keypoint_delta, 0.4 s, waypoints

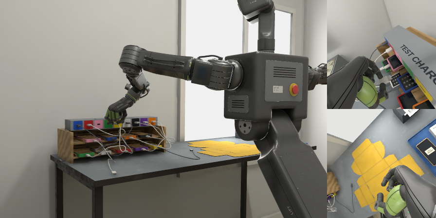R 527 38 1807, -77 42 -48, 1 77 64, 8, tips 17 30 107, 18 64 108, 6 44 74, -10 40 66, -21 39 59. L -225 143 1450, -14 98 15, 83 4 55, 4, tips 18 -32 107, 18 -58 109, 6 -45 63, -11 -43 56, -23 -41 51. Base. Camera 303, 0 5 100, 100 -1 0

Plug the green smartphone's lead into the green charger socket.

R499499499501498498501505504t500500500i500500500m500500500r500500500l500500500 L484510522496500498504500502t501481487i505523482m500499499r500500500l501499499 B500500500
